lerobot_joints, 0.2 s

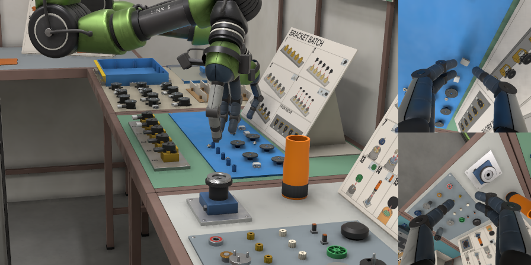R joints 29 -7 115 -42 -107 -99, 333 -441 993, 0 0 -100, 55 84 0, 38, tips 0 -28 145, 12 27 147, -12 27 147. L joints -10 9 74 -21 -47 -146, 573 166 849, 0 0 -100, 97 25 0, 27, tips 0 23 145, 12 -22 146, -12 -22 147. Torso joints 778. Base. Camera 13 -1514 1311, 24 93 -28, 97 -25 2
{"right_j1.pos": 29.0, "right_j2.pos": -6.5, "right_j3.pos": 115.3, "right_j4.pos": -42.0, "right_j5.pos": -106.9, "right_j6.pos": -99.1, "right_grip.pos": 30, "right_thumb_x.pos": 0.0, "right_thumb_y.pos": -28.2, "right_thumb_z.pos": 145.5, "right_index_x.pos": 11.5, "right_index_y.pos": 26.9, "right_index_z.pos": 146.6, "right_middle_x.pos": -11.5, "right_middle_y.pos": 26.9, "right_middle_z.pos": 146.6, "left_j1.pos": -9.8, "left_j2.pos": 8.9, "left_j3.pos": 73.7, "left_j4.pos": -21.3, "left_j5.pos": -47.3, "left_j6.pos": -145.9, "left_grip.pos": 22, "left_thumb_x.pos": 0.0, "left_thumb_y.pos": 22.7, "left_thumb_z.pos": 145.4, "left_index_x.pos": 11.5, "left_index_y.pos": -21.7, "left_index_z.pos": 146.2, "left_middle_x.pos": -11.5, "left_middle_y.pos": -21.8, "left_middle_z.pos": 147.0, "t1.pos": 777.5, "forward.pos": 0.0, "left.pos": 0.0, "turn_left.pos": 0.0}

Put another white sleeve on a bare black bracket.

{"right_j1.pos": 29.0, "right_j2.pos": -6.5, "right_j3.pos": 115.3, "right_j4.pos": -42.0, "right_j5.pos": -106.9, "right_j6.pos": -99.1, "right_grip.pos": 30, "right_thumb_x.pos": 0.0, "right_thumb_y.pos": -28.4, "right_thumb_z.pos": 145.5, "right_index_x.pos": 11.5, "right_index_y.pos": 27.3, "right_index_z.pos": 146.7, "right_middle_x.pos": -11.5, "right_middle_y.pos": 27.3, "right_middle_z.pos": 146.7, "left_j1.pos": -9.9, "left_j2.pos": 9.4, "left_j3.pos": 71.8, "left_j4.pos": -21.8, "left_j5.pos": -46.1, "left_j6.pos": -145.1, "left_grip.pos": 22, "left_thumb_x.pos": 0.0, "left_thumb_y.pos": 22.2, "left_thumb_z.pos": 145.2, "left_index_x.pos": 11.5, "left_index_y.pos": -21.8, "left_index_z.pos": 146.1, "left_middle_x.pos": -11.5, "left_middle_y.pos": -22.4, "left_middle_z.pos": 146.3, "t1.pos": 777.5, "forward.pos": 0.1, "left.pos": 0.0, "turn_left.pos": 0.0}
